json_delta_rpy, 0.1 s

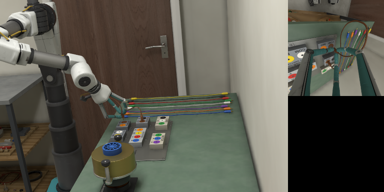R 358 -358 71, 39 51 -77, 48 60 64, 11, tips 0 -15 200, 9 4 198, -9 7 199. Base. Camera 516 -1955 664, -3 95 -31, 99 0 -11

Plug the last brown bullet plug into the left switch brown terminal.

{"arm": {"position": {"x": 0.3, "y": -1.1, "z": -3.0}, "rotation": {"roll": 1.2, "pitch": 1.0, "yaw": 0.0}, "grip": 0.00}}
